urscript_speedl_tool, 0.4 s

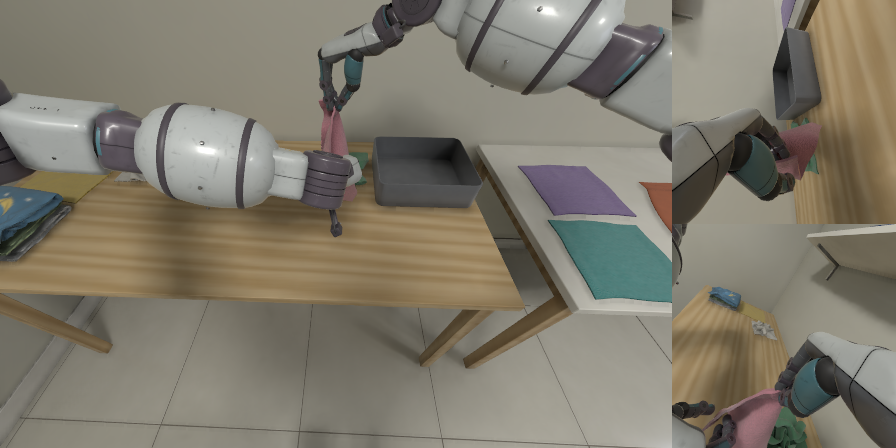R -2 257 602, -16 98 10, -85 -18 50, 0, tips 18 50 152, 30 64 155, 6 59 152. L -27 426 528, -48 64 60, -78 0 -62, 24, tips 22 -37 153, 30 -82 154, 6 -80 154. Base. Head 0 49. Camera 1396, 0 75 66, 100 0 0

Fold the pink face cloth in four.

speedl(in_tool([0.000, 0.000, 0.000, 0.00, 0.00, 0.00]), a=5) # right
rq_move(255) # right
set_thumb([0.000, 0.000, 0.000]) # right
set_index([0.000, 0.000, 0.000]) # right
set_middle([0.000, 0.000, 0.000]) # right
speedl(in_tool([0.000, 0.000, 0.000, 0.00, 0.00, 0.00]), a=5) # left
rq_move(228) # left
set_thumb([-0.002, -0.013, 0.000]) # left
set_index([0.000, 0.009, 0.000]) # left
set_middle([0.000, 0.012, 0.000]) # left
set_base([0.000, 0.000, 0.000])
set_head([0.00, 0.00])
